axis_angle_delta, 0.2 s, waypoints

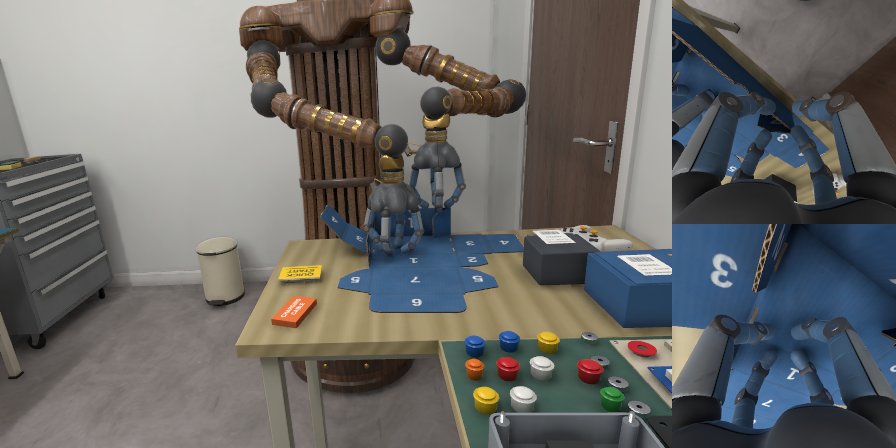R 695 205 18, -1 -1 -100, 33 94 -1, 40, tips 0 -31 177, 29 -1 176, 0 29 176, -28 0 176. L 561 335 95, 0 0 -100, -100 4 0, 52, tips 0 30 177, 31 1 176, 0 -42 177, -29 0 176. Base. Camera 1779 182 440, -95 -11 -31, -9 99 -8

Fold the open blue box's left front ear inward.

right position: 0.0 0.1 -0.6; rotation: 0.93 -0.38 0.00 0.8; gripper: 4.1; thumb: 0.0 0.1 0.1; index: 0.1 0.1 0.1; middle: 0.0 0.1 0.1; ring: -0.1 0.0 0.1
left position: 1.0 1.5 1.3; rotation: -0.06 0.05 -1.00 7.5; gripper: 2.3; thumb: 0.0 -1.1 -0.5; index: -1.6 -0.1 -0.7; middle: 0.0 1.8 -0.6; ring: 1.6 0.0 -0.7
base: 0.0 0.0 0.0
